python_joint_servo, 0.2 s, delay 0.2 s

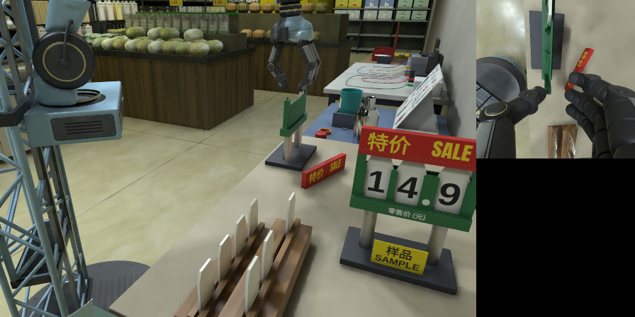R joints -7 18 -14 112 2 44 34, 657 -64 269, 9 -6 -99, 75 -66 11, 29, tips 0 -28 176, 30 29 178, 0 25 178, -30 30 178. Torso joints 507. Camera 228 -975 466, 25 88 -40, 96 -28 0
arm.servo_j([-0.126, 0.319, -0.245, 1.960, 0.034, 0.777, 0.593])
arm.gripper.move(0.029)
arm.move_thumb(0.000, -0.028, 0.176)
arm.move_index(0.030, 0.029, 0.178)
arm.move_middle(0.000, 0.025, 0.178)
arm.move_ring(-0.030, 0.030, 0.178)
torso.move(0.507)

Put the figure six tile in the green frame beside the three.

arm.servo_j([0.016, 0.244, -0.286, 2.096, 0.039, 0.709, 0.393])
arm.gripper.move(0.030)
arm.move_index(0.030, 0.027, 0.178)
arm.move_middle(0.000, 0.026, 0.178)
arm.move_ring(-0.030, 0.026, 0.178)
